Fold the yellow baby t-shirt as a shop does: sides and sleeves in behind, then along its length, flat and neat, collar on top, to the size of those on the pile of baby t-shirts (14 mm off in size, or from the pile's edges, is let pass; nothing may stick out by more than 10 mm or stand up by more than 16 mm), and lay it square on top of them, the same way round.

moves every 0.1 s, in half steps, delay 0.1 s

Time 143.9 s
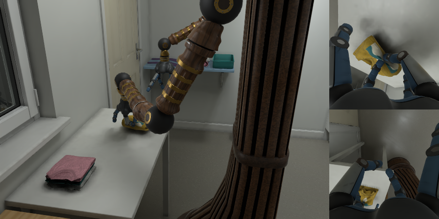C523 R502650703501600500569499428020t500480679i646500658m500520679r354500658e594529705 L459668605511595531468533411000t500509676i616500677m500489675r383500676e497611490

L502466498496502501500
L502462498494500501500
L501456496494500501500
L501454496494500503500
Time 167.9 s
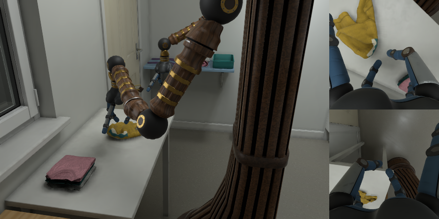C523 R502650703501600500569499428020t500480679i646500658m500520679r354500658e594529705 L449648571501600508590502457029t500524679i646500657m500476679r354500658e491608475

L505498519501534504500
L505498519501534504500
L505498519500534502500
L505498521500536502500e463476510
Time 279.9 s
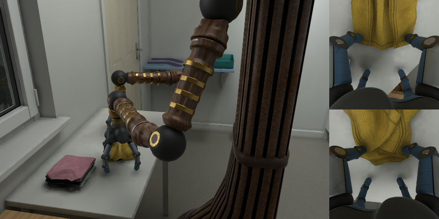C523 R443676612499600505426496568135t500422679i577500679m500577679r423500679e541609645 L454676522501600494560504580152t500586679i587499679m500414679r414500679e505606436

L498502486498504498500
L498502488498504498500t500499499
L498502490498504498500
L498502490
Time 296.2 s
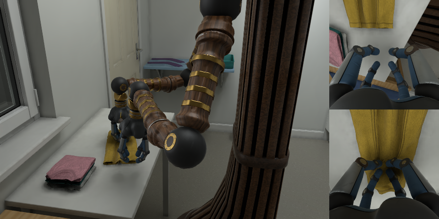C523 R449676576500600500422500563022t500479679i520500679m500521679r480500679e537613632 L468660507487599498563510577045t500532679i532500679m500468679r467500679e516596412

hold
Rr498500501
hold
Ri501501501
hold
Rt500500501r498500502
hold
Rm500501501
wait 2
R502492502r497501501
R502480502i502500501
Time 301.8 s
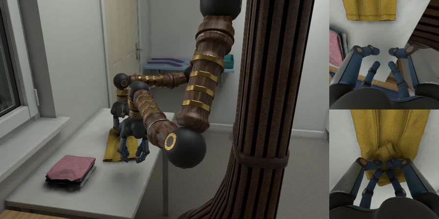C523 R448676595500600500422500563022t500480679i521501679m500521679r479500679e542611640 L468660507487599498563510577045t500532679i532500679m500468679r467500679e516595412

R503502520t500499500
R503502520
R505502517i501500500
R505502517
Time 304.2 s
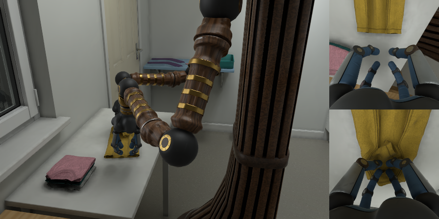C523 R449676602500600500422500563022t500479679i521500679m500521679r479500679e545610643 L459660523491599509563499577045t500532679i532500679m500468679r467500679e512602424

L471502551514502498500
Rt500500499 L471504547514502498500
L470506545514500498500
L470510541512500498500e488510528
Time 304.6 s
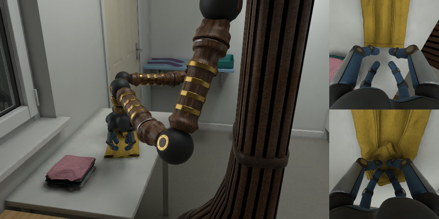C523 R449676602500600500422500562021t500480679i521500679m500521679r479500679e545610643 L452661535494598518564490576045t500532679i532500679m500468679r467500679e510606433

L474510538514500498500
L475510534514502498500
Rm500501501 L474512530512502498500
L476514526512500498500
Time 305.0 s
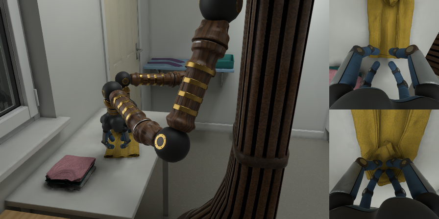C523 R449676602500600500422500562022t500479678i521500679m500521679r479500679e545610643 L446663543497596527564481574045t500532679i532500679m500468679r467500679e508608439

Rt500499501 L479512523512500498500
L481512519510500498500
L486512516508500499500
L488510512508500499500
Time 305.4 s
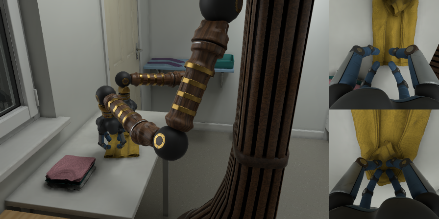C523 R449676602500600500422500562022t500479679i521500679m500521679r479500679e545610643 L441666548499594534564474573045t500532679i532500679m500468679r467500679e507609443

L491508509
L495502505504500501500
hold
L502500500
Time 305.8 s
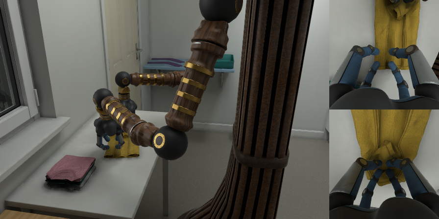C523 R449676602500600500422500562022t500479679i521500679m500521679r479500679e545610643 L439667550500593538564471572045t500532679i532500679m500468679r467500679e507610445

L502500500
hold
L502506500
L504514499
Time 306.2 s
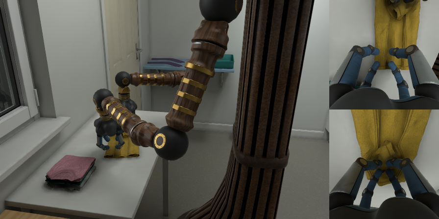C523 R449676602500600500422500563022t500479679i521500679m500521679r479500679e545610643 L439668550499593538564471571045t500532679i532500679m500468679r467500679e507610445

L502518500
L502516500
Rm500501500 L502514500e494498501
Rt500500499 L502512500
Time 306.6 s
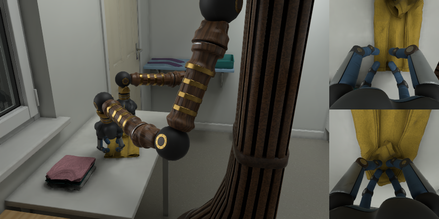C523 R449676602500600500422500563022t500479679i521500679m500521679r479500679e545610643 L440672550500593538564471571045t500532679i532500679m500468679r467500679e508611445

L502510500
L502508500
L502504500
Ri499501500m500499500r501500500 L502502500
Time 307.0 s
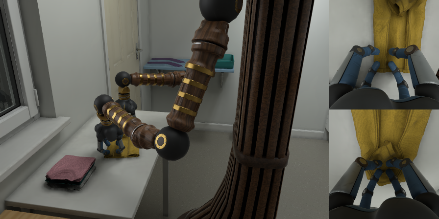C523 R449676602500600500422500562022t500479678i521500679m500521679r479500679e545610643 L439674550499593538564471571045t500532679i532500679m500468679r467500679e508610445

Rt500502499i494500498m500495498r505500498
Rt500505497i490500495m500490495r510500495
Rt500505497
Rm500495497r505500497
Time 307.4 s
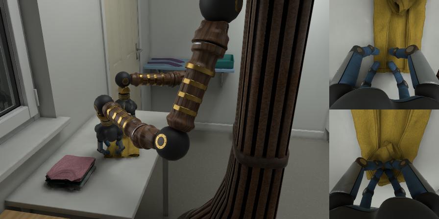C523 R449676603500600500422500563012t500482676i514500676m500514676r485500676e545610643 L439674550499593538564471571045t500532679i532500679m500468679r467500679e508611445

Rt500502500m500498499
Rm500498499
hold
Ri498501500r501500500
Rt500499501i501501501m500501501r498500502 Lt500498500i498500500m500502500r503500500
Rt500498501i502501501m500502501r497500502 L500500498t500497499i496500499m500503499r504500499
Rt500498501i503500502m501503502r497500502 L499500496t500494498i491500497m500508497r508500497
Rt500498501i503500502r497500502 L499500494t500496500i497500500m500503500r504500500
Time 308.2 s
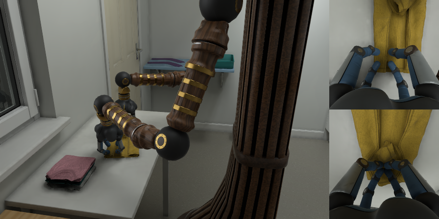C523 R449676603500600500422500563012t500483677i514500676m500514676r485500676e545610643 L439674550499593538564471572040t500530678i529500679m500470678r470500678e508610445

Ri503500502m500502502 L497502494t500499500i499500500m500501500r502500500
Rt500498501m500502501r498500501 L497502494t500497499i495500498m500505499r506500498
Rr498500501 L497500494t500497501i497500501m500502502r503500501
Ri503500501 L497500494
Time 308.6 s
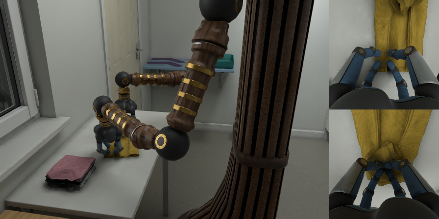C523 R449676603500600500422500563015t500482677i515500677m500516677r483500678e545610643 L438675549499593538564471571031t500525677i524500677m500475677r476500677e508610445

L497502496t500497501i498500501m500502501r502500501
L499502496t500495500i495500500m500505500r505500500
Rm500502501 L499500494t500495500i495500500m500504500r505500500
L497500494t500495500i495500500m500504500r505500500
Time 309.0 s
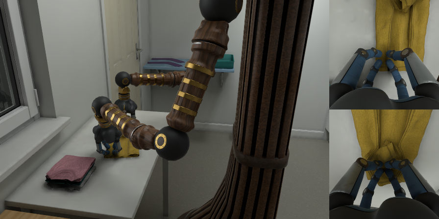C523 R449676603500600500422500563015t500482677i516500677m500517677r483500678e545610643 L438675548499593538564471571022t500521679i521500679m500479679r479500679e508610444

L497502494t500496500i496500500m500504500r504500500
Lt500496498i494500497m500505498r506500497
Rr498500501 Lt500492496i489500494m500511495r512500494
Lt500490495i486500492m499513493r514500492
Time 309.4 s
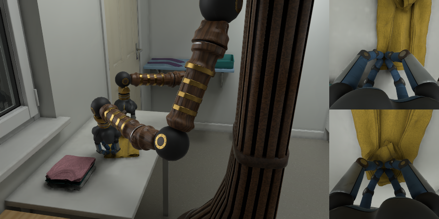C523 R449676603500600500422500563016t500482678i516500677m500518678r483500678e545610643 L437676547499593538564471572010t500515678i514500677m501485677r485500677e508610444

hold
Li491500495
hold
Li491500495
L502498500
hold
Lr510499494
hold
L502498500
L504496499
L506494499
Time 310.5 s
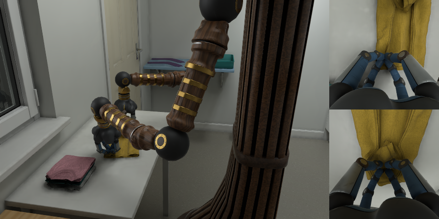C523 R449676603500600500422500563016t500482678i516500677m500518678r482500678e545610643 L437675547499593538564471571004t500511677i511500676m501488676r488501676e508610444

L508492501
L510490500
L512490500
L512492500
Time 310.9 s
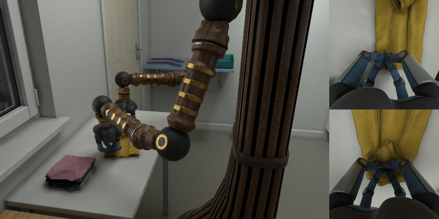C523 R449676603500600500422500563016t500482678i516500677m500518678r482500678e545610643 L439674548499593538564471571004t500511677i511500676m501488676r488501676e509610443

L514494500
L514496500
hold
L504498501
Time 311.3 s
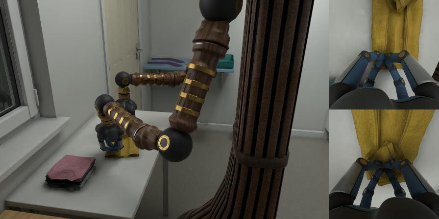C523 R449676603500600500422500563016t500482678i516500677m500518678r482500678e545610643 L441673548499593538564471572004t500511677i511500676m501488676r488501676e510611443

hold
hold
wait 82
L506498499
L510498500
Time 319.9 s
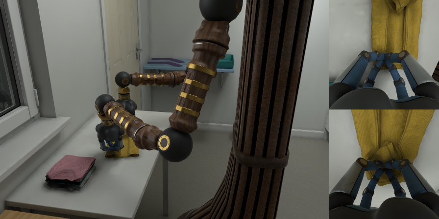C523 R449676603500600500422500563016t500482678i516500677m500518678r482500678e545610643 L441673548499593538564471571004t500511677i511500676m501488676r488501676e510611443

L514498500
L516500502
L516502502
L516502502
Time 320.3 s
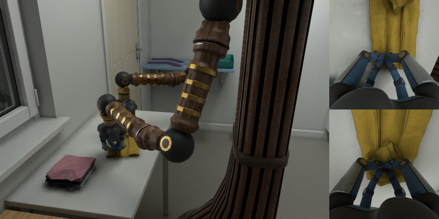C523 R449676603500600500422500563016t500482678i516500677m500518678r482500678e545610643 L444673548499593538564471571004t500511677i511500676m501488676r488501676e512611442

Rt500499501 L516502502
L514502502
L514504502e497498496
L512504500
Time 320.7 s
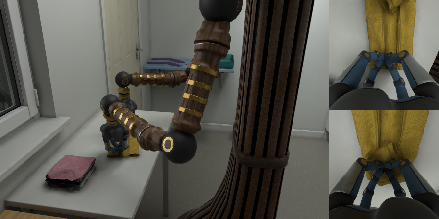C523 R449676603500600500422500563016t500481678i516500677m500518678r482500678e545610643 L447673549499592538564471572004t500511677i511500676m501488676r488501676e514611442

L510504500
L510504500
L508504501
L506502499
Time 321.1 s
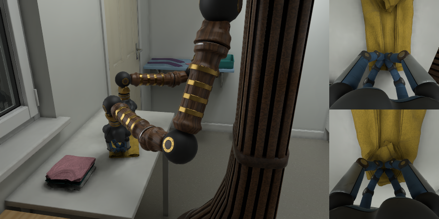C523 R449676603500600500422500563016t500481678i516500677m500518678r482500678e545610643 L449675549499593538564471571004t500511677i511500676m501488676r488501676e514611441

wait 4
Rt500498501 Lt500496497i492500496m499509495r509499495
Rt500497501i504500502m500503501r498500501 Lt500500499i498500499m499503498r503499498
Rt500496501i506500502m500505501r496500501 Lt500505502i505500503m499496502r496499502
Ri506500502 Lt500506502i507500503m499494503r494499503
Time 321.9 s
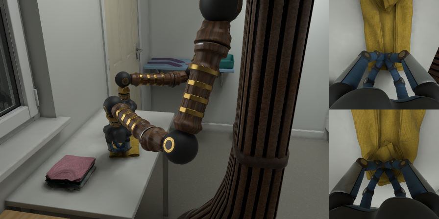C523 R449676603500600500422500563018t500481678i517500677m500518678r482500678e545610643 L449675549499593538564471571005t500512677i511500676m501488676r488501676e515611441

Rt500497501i506500502m500504501r496500500 Lm499494503r494499503
Ri506500502m500504501r496500500 Lm499497501
R502500500i506500502 Lt500504500i505500500m500496500r496500500
R502496500t500498500i506500502 L504498501
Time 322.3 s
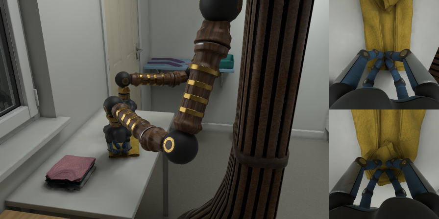C523 R449676603500600500422500563024t500478679i520500678m500522678r478500678e545610643 L449675549499593538564471571017t500518679i517500679m500482679r482500679e515611441

R502492500i506500502 L505496503t500505500i505500500m500495500r495500499
R502488498m500502501r500500501 L507494505i504500500m500495500r496500500
R502482498t500498500i506500501m500502500r498500500 L507492505t500505500i505500500m500494500r494500500
R502478500i502500500r499500500 L507488503i505500501m500495501
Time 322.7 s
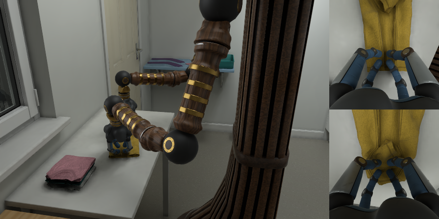C523 R449675603500600500422500563028t500476679i525500680m500524679r476500679e545610644 L450674550499593538564471572026t500523678i523500678m500478678r477500678e515611441

R502476500t500496500i502500499m500504500r496500500 L506482499t500505501i506500501m500495501r495500501
R502476500m500503500 L508478497t500504500i505500500m500496500r495500500
R502476500t500495500i503500499m500505500r495500500 L507474493t500505500i505500500m500495500r495500500
R502478500i503500500m500504500r496500500 L506470489t500504500i505500500m500495500r495500500
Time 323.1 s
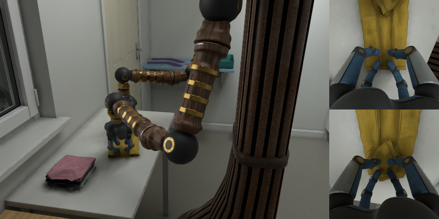C523 R449670603500600500422500563035t500472679i528500679m500527679r473500679e544610644 L451671550499593538564471571038t500529679i529500679m500472679r472500679e515611440

R502484500 L504476489t500503500i503500500
L503488495
hold
hold
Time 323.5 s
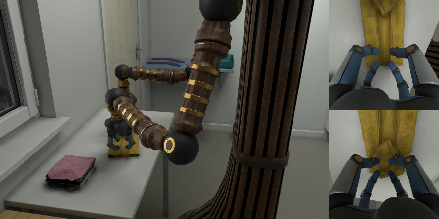C523 R449667602500600500422500562042t500469679i531500679m500531679r469500679e544609644 L452666548499592538564471572046t500533679i533500679m500467679r467500679e515610438

hold
R496496501500500498500t500498500i503500500m500502500r498500500 L510498498498500502500
R488496500499500496500 L518496499495500505500
R484496498501500496500i502500500 L522494501495498505500
